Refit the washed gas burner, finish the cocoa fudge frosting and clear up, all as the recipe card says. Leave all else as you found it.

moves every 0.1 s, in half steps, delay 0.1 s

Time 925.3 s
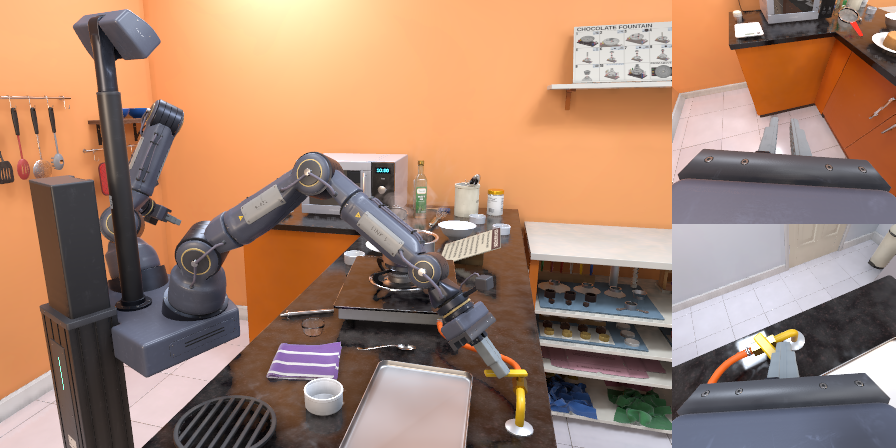C514 R575623453553572455436499423000e490539518 L355604688547554570580507440016e372511631

hold
R487542553
R484548559
R483554563
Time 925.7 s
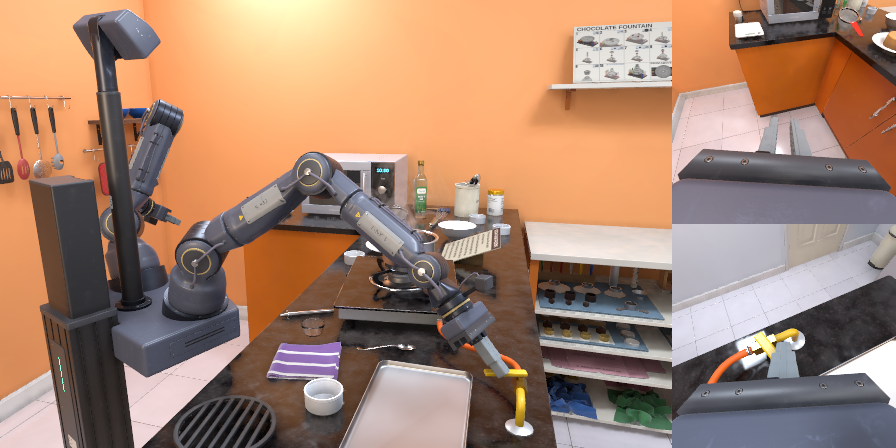C514 R575623454553572455436498423000e490539519 L355604688547554570580507440016e372511631

R482560562
hold
R501500501500500500510
R501498501500500500505
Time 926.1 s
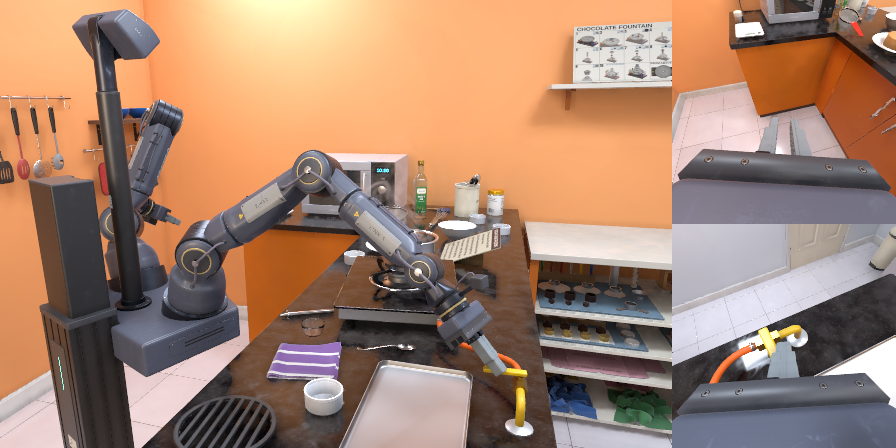C514 R575624455555570454436499423000e490539520 L355604688547554570580507440016e372511631

hold
hold
hold
R500506506509496505500
